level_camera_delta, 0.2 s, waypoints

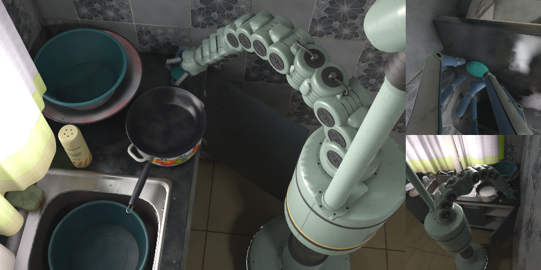R -116 1526 1090, -45 82 35, -79 -17 -59, 60, tips 0 -41 191, -37 12 116, 25 34 192, -15 21 192, -24 -8 191. Camera 2446, -1 88 47, 100 2 0

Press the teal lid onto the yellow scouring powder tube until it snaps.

R500500500500500500487t500509500i500500501m492489501r500500500l499500500
